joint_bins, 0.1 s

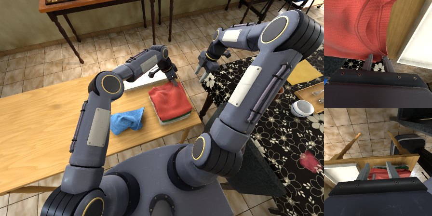R joints 33 33 7 85 -9 60 -114, 469 -392 117, 0 27 -96, -100 -2 0, 49. L joints -28 89 31 36 -29 65 -42, 516 -268 61, -13 -36 -92, 99 2 -14, 31. Torso joints 510. Base. Camera 35 -24 726, 45 -16 -88, -33 -94 0

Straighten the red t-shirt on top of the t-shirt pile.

128 128 128 128 128 128 128 115 128 128 128 129 128 128 128 64 128 128 128 128
